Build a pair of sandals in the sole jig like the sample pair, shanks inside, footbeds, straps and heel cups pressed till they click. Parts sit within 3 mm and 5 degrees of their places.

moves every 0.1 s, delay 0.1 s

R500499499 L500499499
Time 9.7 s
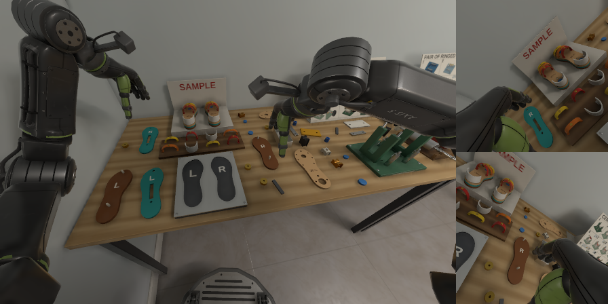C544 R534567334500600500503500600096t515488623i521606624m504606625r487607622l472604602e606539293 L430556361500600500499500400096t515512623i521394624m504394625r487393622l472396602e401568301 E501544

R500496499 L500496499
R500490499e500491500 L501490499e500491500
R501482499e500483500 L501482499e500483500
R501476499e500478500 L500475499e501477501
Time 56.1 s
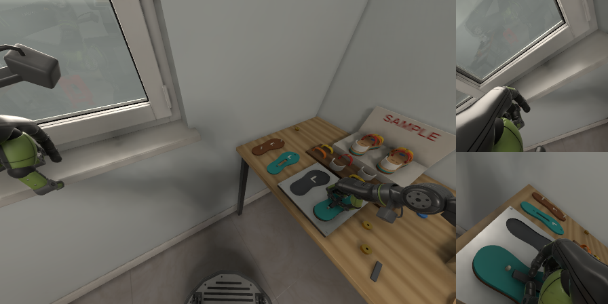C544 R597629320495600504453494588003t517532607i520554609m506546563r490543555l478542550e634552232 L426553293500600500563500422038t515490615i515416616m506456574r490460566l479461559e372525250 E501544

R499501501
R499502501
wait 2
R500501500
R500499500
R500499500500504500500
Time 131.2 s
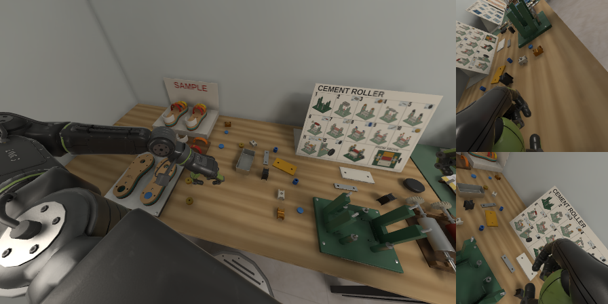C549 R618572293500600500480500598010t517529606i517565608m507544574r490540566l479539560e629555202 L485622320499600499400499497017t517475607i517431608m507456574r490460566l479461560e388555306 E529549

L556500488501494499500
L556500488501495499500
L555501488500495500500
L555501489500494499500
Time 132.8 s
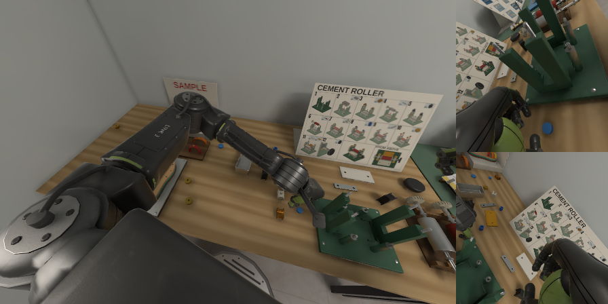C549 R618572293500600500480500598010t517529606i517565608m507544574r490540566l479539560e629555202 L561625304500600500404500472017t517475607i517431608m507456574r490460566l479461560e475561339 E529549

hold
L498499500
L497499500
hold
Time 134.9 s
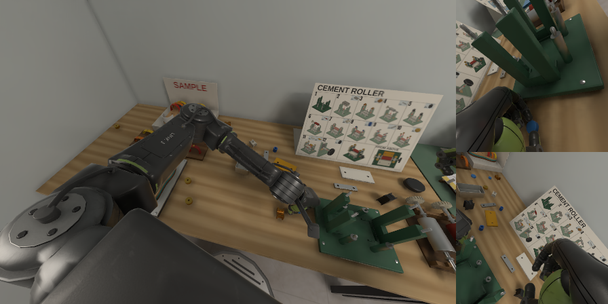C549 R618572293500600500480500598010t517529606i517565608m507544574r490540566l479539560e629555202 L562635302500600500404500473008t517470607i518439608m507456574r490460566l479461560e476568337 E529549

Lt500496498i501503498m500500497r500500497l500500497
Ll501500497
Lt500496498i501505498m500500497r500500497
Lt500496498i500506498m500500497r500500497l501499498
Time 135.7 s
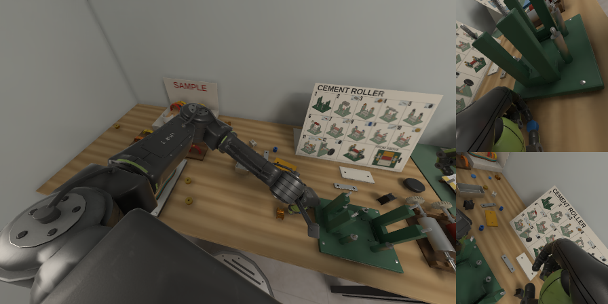C549 R618572293500600500480500598010t517529606i517565608m507544574r490540566l479539560e629555202 L562634302500600500404500473006t518469607i518439608m507456568r490460560l479461555e476568337 E529549

L498476500i501506497m500500497r500499497l500499498
L499466500
L499462500
L499474499m500499498r499499499l500499499
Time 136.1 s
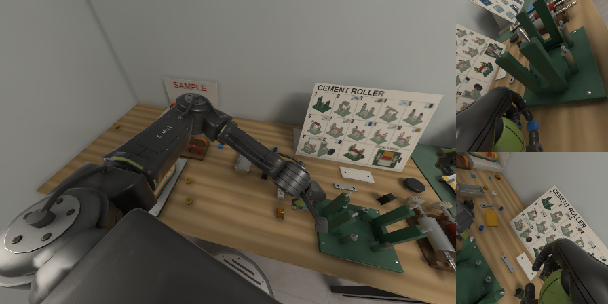C549 R618572293500600500480500598010t517529606i517565608m507544574r490540566l479539560e629555202 L562623302500600500404500473006t518469607i518439608m507456565r490459557l479460552e476562338 E529549

hold
hold
L499499500r500498499l500499499
hold
B500501505
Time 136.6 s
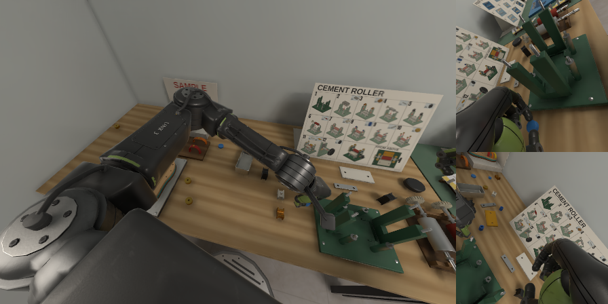C549 R618572293500600500480500598010t517529606i517565608m507544574r490540566l479539560e629555202 L562619302500600500404500473007t518469607i518439608m507455563r490458556l478458551e476558339 E529549

B501503513
B502506523
B502509532
B502512540
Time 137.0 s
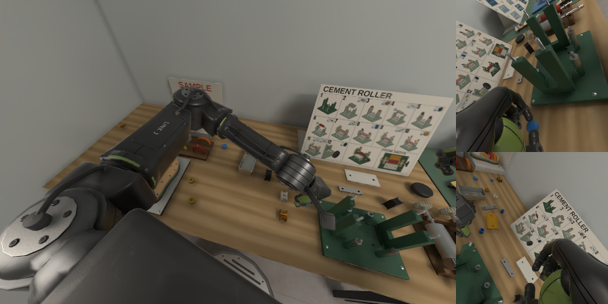C549 R618572293500600500480500598010t517529606i517565608m507544574r490540566l479539560e628555203 L562619302500600500404500473007t518469607i518439608m507455563r490457556l478458551e475558340 E529549

B502514548
L498499499 B503515556
B503516562
B503518567
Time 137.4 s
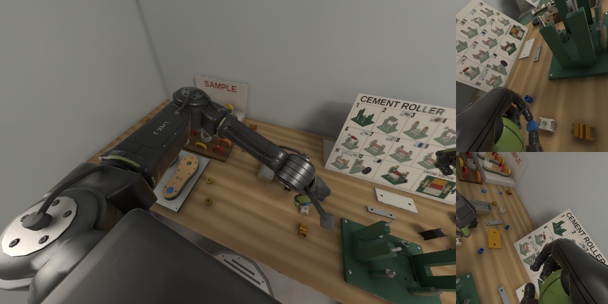C549 R618571293500600500480500598010t517529606i517565608m507544574r490540566l479539560e629555202 L562619302500600500404500473007t518469607i518439608m507455563r490457556l478458551e475558339 E529549

B503520572
B504521576
B504522579
B504522580
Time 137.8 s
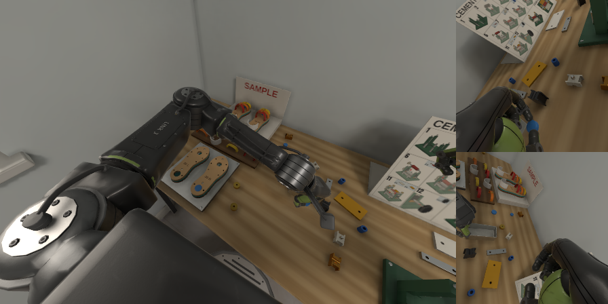C549 R618572293500600500480500598010t517529606i517565608m507544574r490540566l479539560e628555202 L561619302500600500404500473007t518469607i518439608m507455563r490457556l478458551e475558339 E529549

B503522581
B503522580
B503521578
B504520574
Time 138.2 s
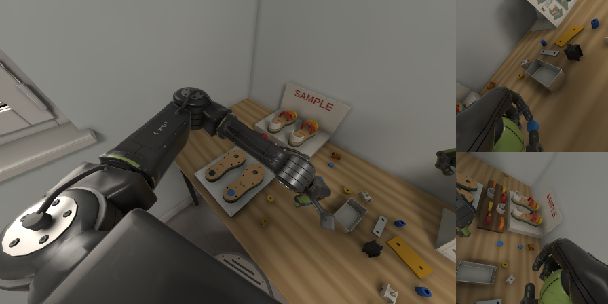C549 R618572292500600500480500598010t517529606i517565608m507544574r490540566l479539560e628555202 L561619301500600500404500473007t518469607i518439608m507455563r490457556l478458551e475558339 E529549

B504519570
Lt499497498i501507496 B503518566
B502516559
B503514552
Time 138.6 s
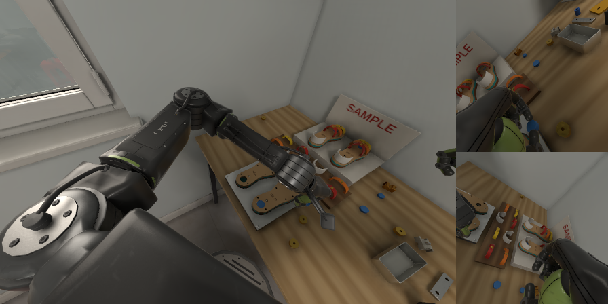C549 R618572292500600500480500598010t517529606i517565608m507544574r490540566l479539560e629555201 L562619301500600500404500473007t518469607i518439608m507455563r490457556l478458551e476558338 E529549

Lt499499499i501505497 B503512544
Lt500500499i501504498m500500502r500501502l501501502 B502510537
Lm500501503r500501503 B501508528
Lt500499499m500501504r500501503l501502503 B501505519
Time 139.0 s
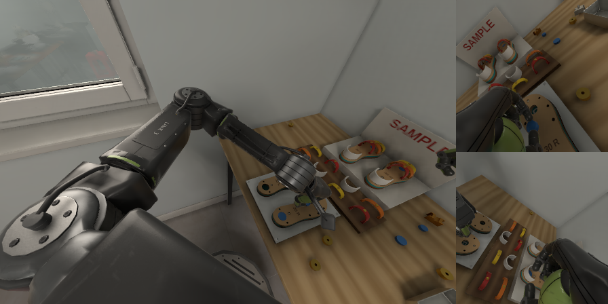C549 R618572292500600500480500598010t517529606i517565608m507544574r490540566l479539560e629555201 L562619301500600500404500473007t517469607i518439608m507455563r490457556l478458551e476558338 E529549

Lr500501502 B501503509
hold
hold
hold
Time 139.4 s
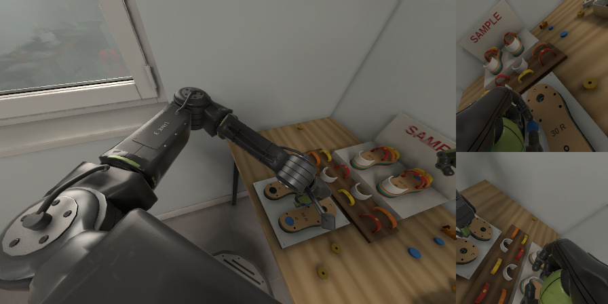C549 R618572292500600500480500598010t517529606i517565608m507544574r490540566l479539560e629555201 L562619301500600500404500473007t517469607i518439608m507456567r490459559l479460554e476558339 E529549

hold
hold
L515498498
L532498496500499500500
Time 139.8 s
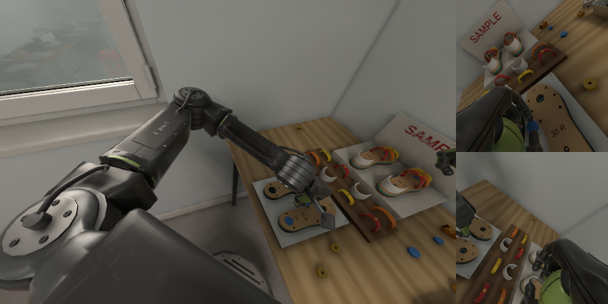C549 R618572293500600500480500598010t517529606i517565608m507544574r490540566l479539560e629555202 L562619302500600500404500473007t517469607i518439608m507456567r490459560l479460554e476558339 E529549

L537498495500498500500t500498499i501504498
L531499496i501505498
L517504498t500497499m500500499r500499499l500499499
L504509499i501506497m500499498r500499498
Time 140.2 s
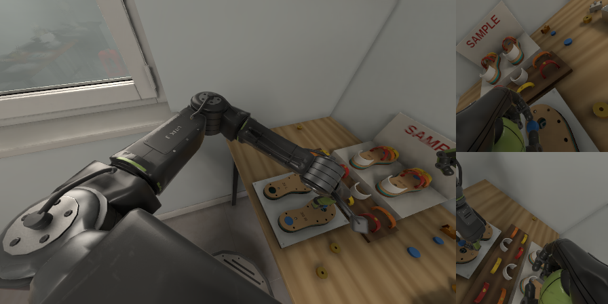C549 R618572293500600500480500598010t517529606i517565608m507544574r490540566l479539560e628555202 L576618300499600500404499471006t517469607i519439608m507456567r490459560l479460554e488559334 E529549

L498507500t500497498m500500497l500499498e503503498
Lm500499497r500499498
L499499499l500499498
hold
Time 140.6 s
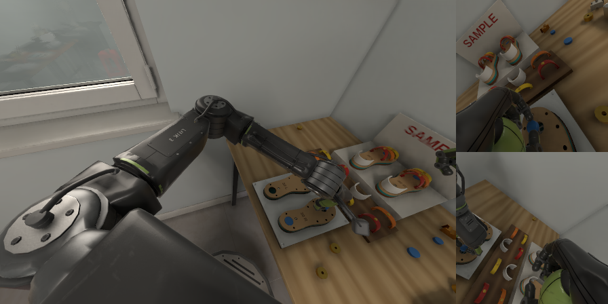C549 R618572293500600500480500598010t517529606i517565608m507544574r490540566l479539560e629555202 L577622300500600500404500471007t517469607i519439608m507456564r490458558l478459552e489560333 E529549

L499500499
L500504499503500499500
L500507499505500499500
L500506499
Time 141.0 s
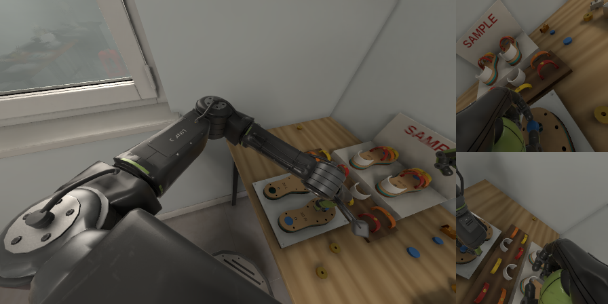C549 R618572293500600500480500598010t517529606i517565608m507544574r490540566l479539560e629555202 L578623300500600502404501471007t517469607i519439608m507455563r490457557l478458551e490561333 E529549

L499504499
L499502500
L500501500
hold
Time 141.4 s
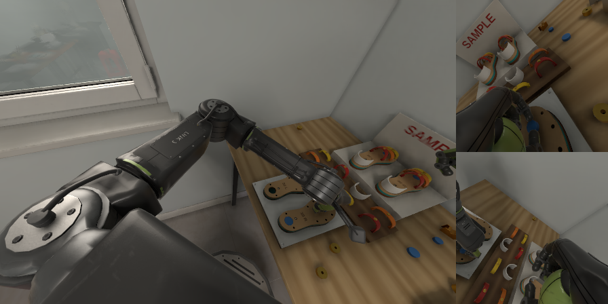C549 R618572293500600500480500598010t517529606i517565608m507544574r490540566l479539560e628555202 L578625300501600504404502471007t517469607i519439608m507455563r490457557l478458551e491562332 E529549

L498500498
hold
L497500500
L498500501
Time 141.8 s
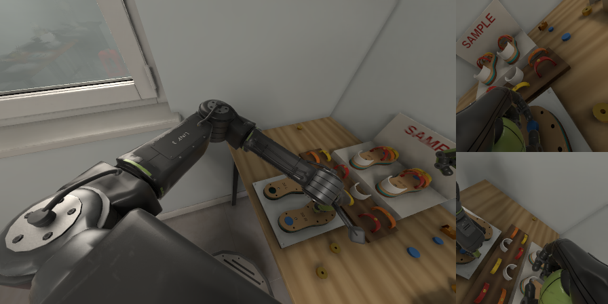C549 R618572293500600500480500598010t517529606i517565608m507544574r490540566l479539560e629555202 L578626300501600504404502471007t517469607i519439608m507455563r490457557l478458551e491563332 E529549

L499500501
L500500500
hold
hold
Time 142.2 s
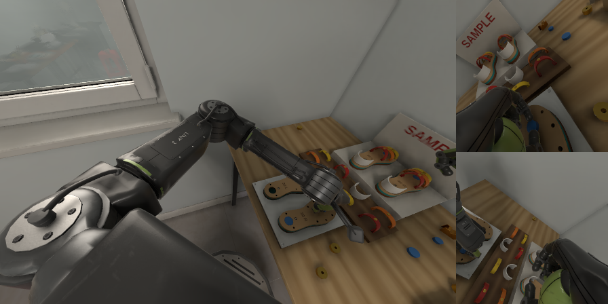C549 R618572293500600500480500598010t517529606i517565608m507544574r490540566l479539560e629555202 L578626300501600504404502471007t517469607i519439608m507455563r490457557l478458551e491563332 E529549

L499500499t500498499i500505498r500500499
Lt500499499i500502499
Lt500501500i500499500r500500501
Lt500503500i500497500r500500501
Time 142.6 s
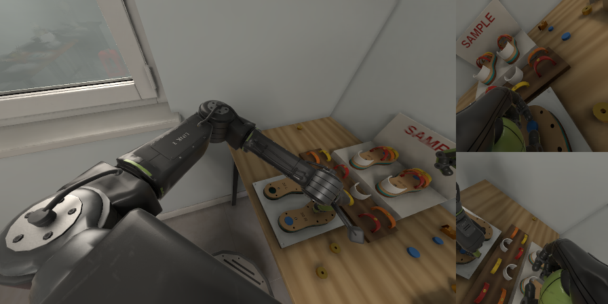C549 R618572293500600500480500598010t517529606i517565608m507544574r490540566l479539560e629555202 L578626300501600504404502471007t517469607i518439608m507455563r490457556l478458551e491563332 E529549

Lt500506501i500494500
Lt499508500i499491500m500501505r500501502l500502504
L498499500i499492500m500502507r500503504l500501503
Lt499505500i498494500m500502508r500501503l501502506
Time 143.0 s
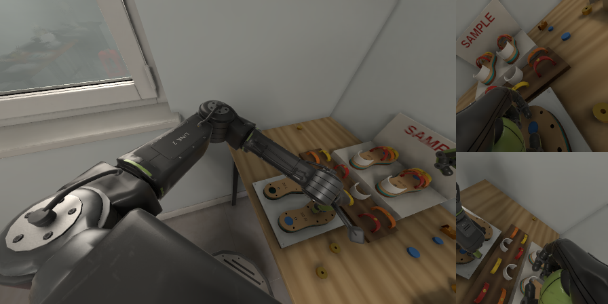C549 R618572293500600500480500598010t517529606i517565608m507544574r490540566l479539560e628555202 L578626300501600504404502471016t517475607i518432608m507456566r490458558l478459553e491563332 E529549

Lt500503500m500500506r500500502l500500503
L499496500t500499500i499501500r500500506l501501505
L499492500t501495499i501505499m500499500r500501503l501500502
L498485503t501494498i501506498m500500497r499500499l501500498
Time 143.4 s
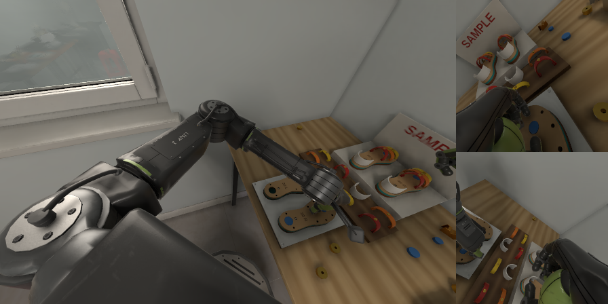C549 R618572293500600500480500598010t517529606i517565608m507544574r490540566l479539560e629555202 L578625300501600504404502471020t517478606i517429608m507456573r491459564l479460558e491563332 E529549

L497480506l501500497
L497486505t500502501i500500501m499500502r500500502l500501502
Lt500500501i500501501m500500502r500500503l500501502e501494500
Lt499502501i499497501m500500504r500501503
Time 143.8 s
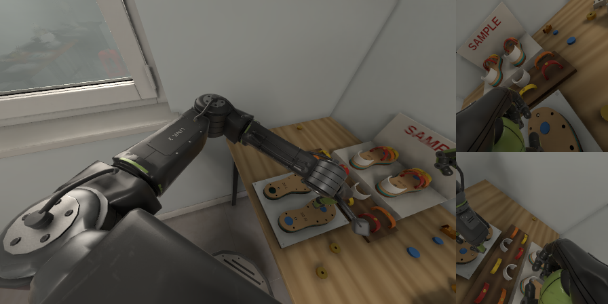C549 R618572293500600500480500598010t517529606i517565608m507544574r490540566l479539560e629555202 L577620302501600504404502471014t517474606i518434607m506457572r490460563l479461558e489559334 E529549

L499499499m500500502r500500502l500500501
Lt500501500 E498500
E482500
E453500
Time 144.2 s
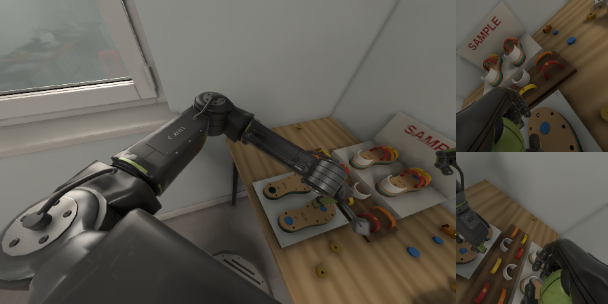C549 R618572293500600500479500598010t517529606i517565608m507544574r490540566l479539560e629555203 L577619302501600504405502470016t517475606i517431607m506456574r490460566l479461559e488558333 E528549

E419500
E394500
E384500
E393500
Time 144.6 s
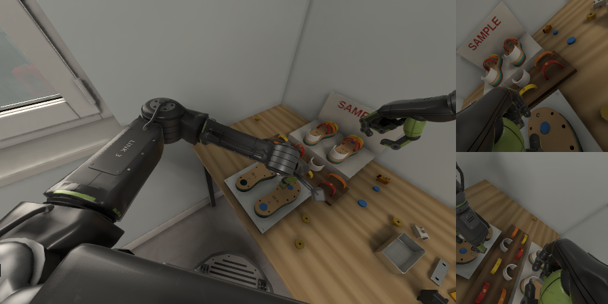C549 R590572330500600500447500585010t517529606i517565608m507544574r490540566l479539560e631555248 L549619324499600504420502440016t517475606i517431607m506456574r490460566l479461559e455558324 E508549

E420500
hold
hold
hold
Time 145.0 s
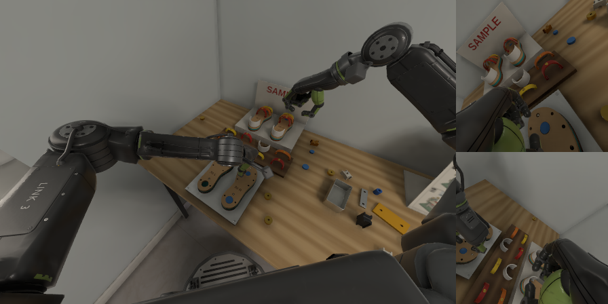C549 R553572354500600500423500563010t517529606i517565608m507544574r490540566l479539560e619555290 L516619335498600504444502417016t517475606i517431607m506456574r490460566l479461559e427558304 E489549

hold
hold
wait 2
L499483499
L499466499
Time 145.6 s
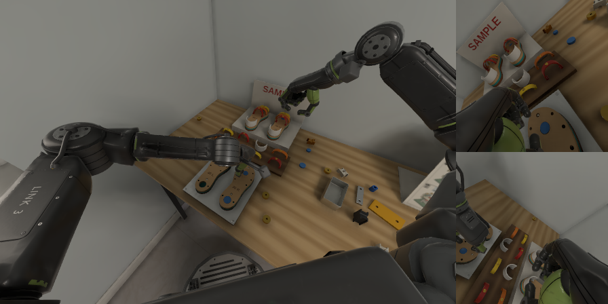C549 R552572354500600500422500562010t517529606i517565608m507544574r490540566l479539560e618555292 L515619335498600503445502416016t517475606i517431607m506456574r490460566l479461559e427558303 E489549

L499458499
L500460499
L499474499e500482499
L499491499e503491500
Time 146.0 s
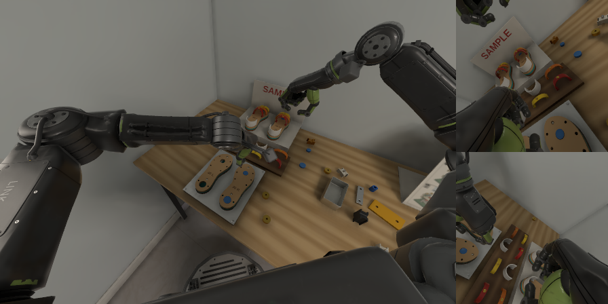C549 R552571354500600500422500562010t517529606i517565608m507544574r490540566l479539560e618555292 L515602335498600504445502416016t517475606i517431607m506456574r490460566l479461559e426550303 E489549

Le501498500
hold
hold
L499498499501500500500
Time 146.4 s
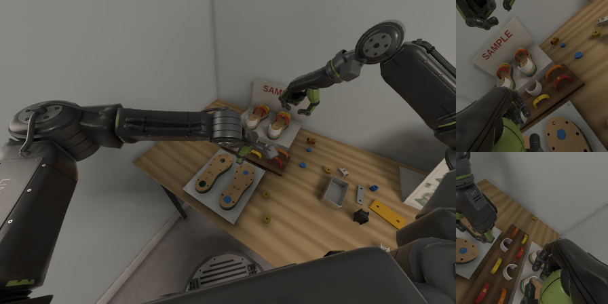C549 R552571354500600500422500562010t517529606i517565608m507544574r490540566l479539560e618554292 L515601335498600504445502416016t517475606i517431607m506456574r490460566l479461559e426547303 E489549

hold
L497497502500498500500
L486486516501493501500
L466466538503483502500e489488496
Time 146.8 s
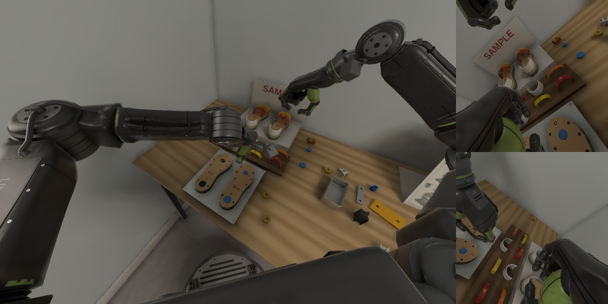C549 R552571354500600500422500562010t517529606i517565608m507544574r490540566l479539560e618554292 L514600337497600504447502415016t517475606i517431607m506456574r490460566l479461559e426546303 E489549

L444445555503474502500e483482493
L425429557502467501500e480476490
L415422546500466499500e479473487
L416423529498468496500e479474485
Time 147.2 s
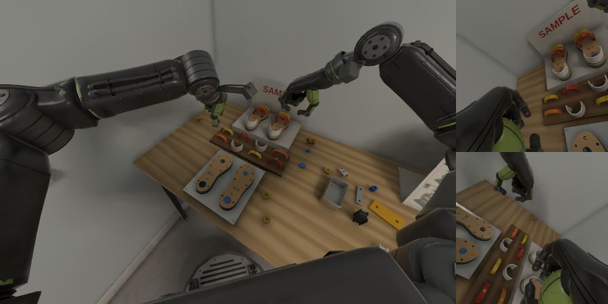C549 R552572354500600500422500562010t517529606i517565608m507544574r490540566l479539560e618555291 L487575359494600505486504401016t517475606i517431607m506456574r490460566l479461559e419539299 E489549

L430436513497474495500e484479487
L454458502498484496500
L478480499499492498500
L494494499
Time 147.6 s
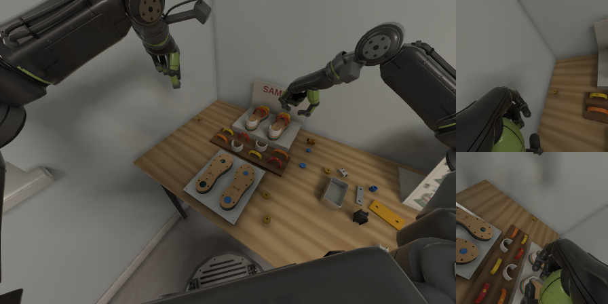C549 R552572354500600500422500562010t517529606i517565608m507544574r490540566l479539560e619555292 L461552365500600500519500402016t517475606i517431607m506456574r490460566l479461559e411530294 E489549

hold
L500499499
hold
hold
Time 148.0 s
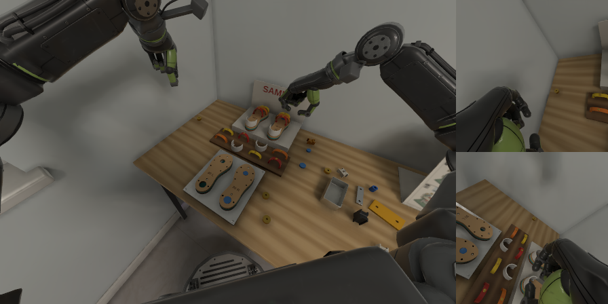C549 R552572354500600500422500562010t517529606i517565608m507544574r490540566l479539560e618555291 L461552365500600500520500402016t517475606i517431607m506456574r490460566l479461559e411530293 E489549

hold
L498499498
hold
hold
R500500499
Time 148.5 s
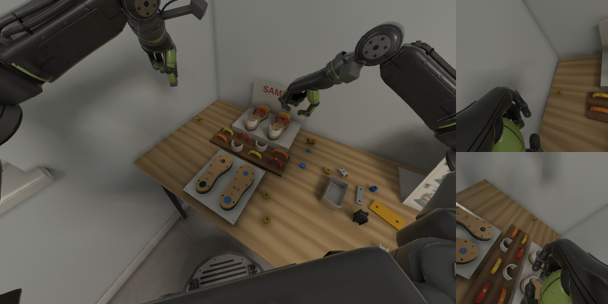C549 R552572354500600500422500562010t517529606i517565608m507544574r490540566l479539560e618555291 L461552365500600500520500402016t517475606i517431607m506456574r490460566l479461559e410530293 E489549

R506505498500496500500
R513513497500492500500
R518527497500488500500
R522540497500486500500t499494500i499506500
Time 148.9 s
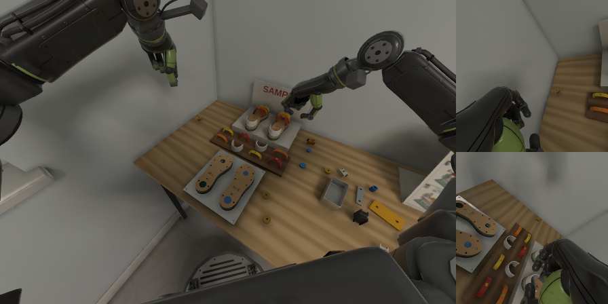C549 R556576354500600500417500556010t517529606i517565608m507544574r490540566l479539560e620555289 L461552365500600500520500402016t517475606i517431607m506456574r490460566l479461559e410530293 E489549

R524546496500485500500t499492501i499507500
R524547496500485500500
R523546497500485500500t500497500
R523546497500484500500i500501500
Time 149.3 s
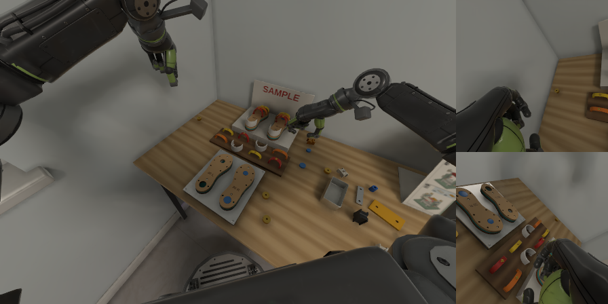C549 R566597353500600500407500536021t516522607i517572608m507544574r490540566l479539560e623559282 L461552365500600500520500402016t517475606i517431607m506456574r490460566l479461559e410530293 E489549

R524545497500484500500
R523545496500485500500
R519542497501487500500
R514535497501490500500
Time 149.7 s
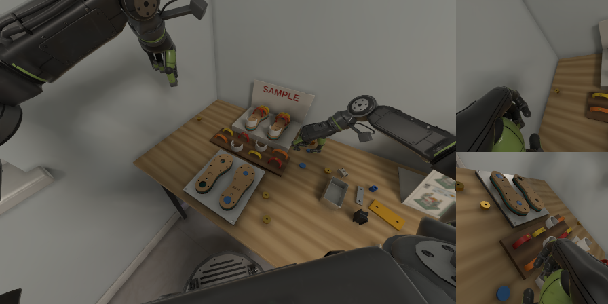C549 R577618352500600500401500514021t517521606i517572608m507544574r490540566l479539560e623563281 L461552365500600500520500402016t517475606i517431607m506456574r490460566l479461559e410530293 E489549

R508520498500495500500
hold
hold
hold
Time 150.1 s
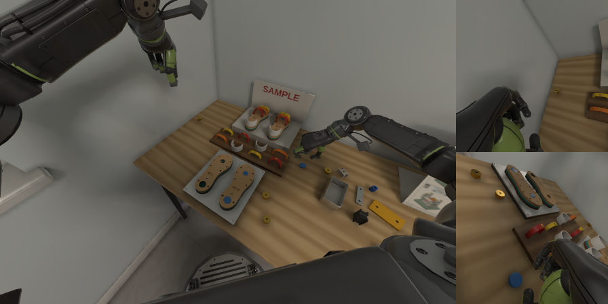C549 R580625352500600500400500507021t517521606i517572608m507544574r490540566l479539560e622566282 L461552365500600500520500402016t517475606i517431607m506456574r490460566l479461559e410530293 E489549

hold
hold
R499511494
R500523489
R500523491
